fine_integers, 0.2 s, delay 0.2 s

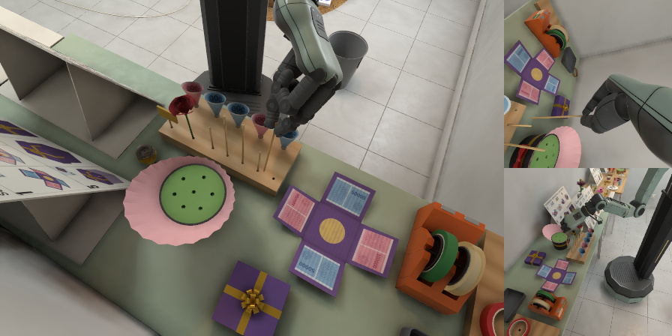R 677 187 1016, 52 -39 -76, 70 71 11, 0, tips 19 47 148, 22 65 150, 8 53 81, -13 50 72. Camera 944 165 1369, -46 -2 -89, -11 99 4
67732,18739,101613,9773,22470,-2094,0,1943,4652,14829,2215,6496,15029,817,5309,8111,-1341,4956,7203

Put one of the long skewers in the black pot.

73455,13984,105757,9401,22831,-3299,0,2028,5194,14664,2302,5928,14844,818,5319,8112,-1339,4958,7193
